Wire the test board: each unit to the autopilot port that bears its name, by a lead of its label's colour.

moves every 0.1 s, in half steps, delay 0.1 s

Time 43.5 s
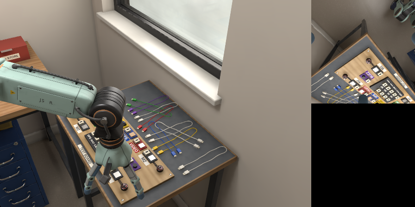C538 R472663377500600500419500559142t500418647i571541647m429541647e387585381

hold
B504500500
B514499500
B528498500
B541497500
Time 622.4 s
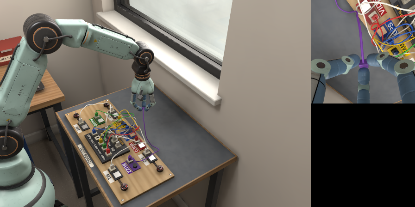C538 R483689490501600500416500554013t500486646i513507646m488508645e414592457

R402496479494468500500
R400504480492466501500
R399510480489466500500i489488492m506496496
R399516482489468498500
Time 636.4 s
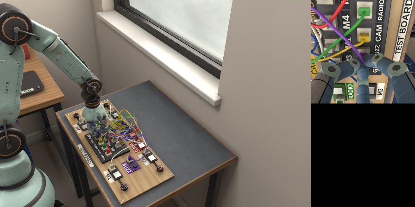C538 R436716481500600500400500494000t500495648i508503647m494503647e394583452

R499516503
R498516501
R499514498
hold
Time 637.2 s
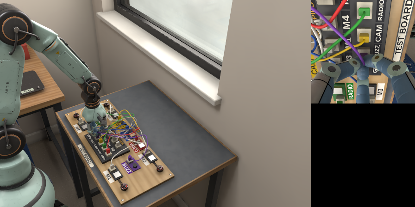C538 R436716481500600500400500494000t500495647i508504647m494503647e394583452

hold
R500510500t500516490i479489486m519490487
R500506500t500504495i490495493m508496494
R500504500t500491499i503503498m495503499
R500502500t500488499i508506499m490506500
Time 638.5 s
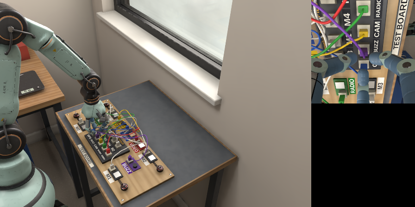C538 R435711482500600500400500497022t500481647i516509647m484510647e390581449

R494488513500534500500
R492492514500536500500
R489496515500536500500
R489500517500536500500
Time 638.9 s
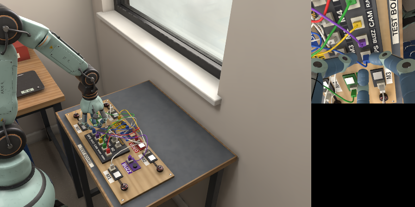C538 R434708484500600500402500522021t500481647i516509647m484510647e388580448

R491504516500536500500
R490510514500532500500
R492522512500524500500
R495532508500516500500
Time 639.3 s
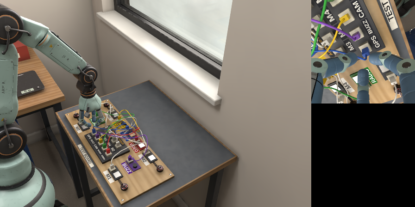C538 R431708488500600500412500547021t500481647i516509647m484510647e389581449

R496528506
R499520503
R500510500
hold
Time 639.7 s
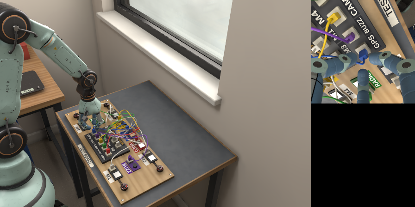C538 R430714489500600500415500553021t500481647i516509647m484510647e392582453

hold
R500496500500516500500
R498494501500532500500
R499498503500536500500
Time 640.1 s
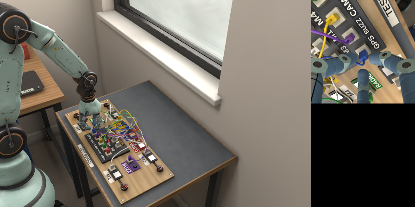C538 R430714489500600500418500557021t500481647i516509647m484510647e392582453

R500502500500532500500
R500502500500520500500
hold
hold
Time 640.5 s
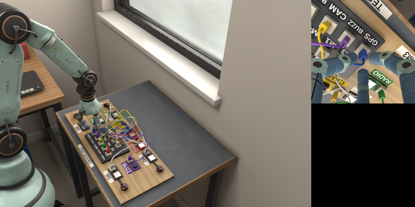C538 R430714489500600500433500574021t500481647i516509647m484510647e392582453

R500504500t500505500i495497500m505497500
R500508500
R500508500t500505500i495497500m505497500
Rt500505500i495497500m505497500
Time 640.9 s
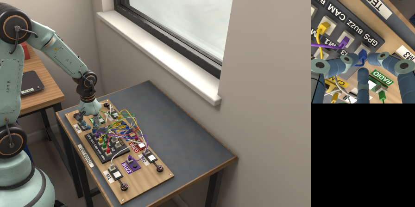C538 R430715489500600500433500574014t500485647i513508647m487508647e392583453

R500502500t500505500i495497500m505497500
Rt500505500i495497500m505497500
R502502499t500505500i495497500m505497500
R501502497t500505500i499499499m506497499
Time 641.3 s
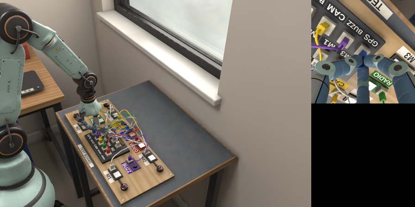C538 R430716489500600500433500574003t500491647i508505647m492505647e393583454

R503504497t500506500m507496499
R502506495t500507499m502498498
R502506495t500504498i493496497m506496497
Rt500508495i487493494m510492493
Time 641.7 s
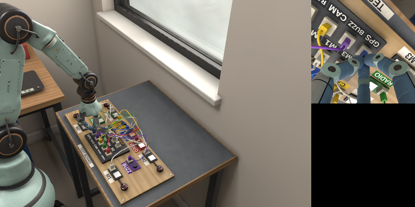C538 R431716489500600500433500574000t500495648i509505648m494506648e393583454

Rt500508495i486492493m512491493
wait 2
R502508499t500512493i481490489m517489489
R502512499t500517489i475487483m523486483
R502514499t500518489i475486483m524485482
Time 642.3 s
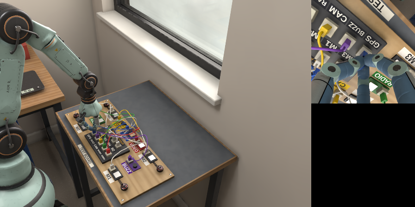C538 R431716489500600500433500574000t500495647i509504648m494504648e393583454

R502516499
R502516499t500516490
hold
hold
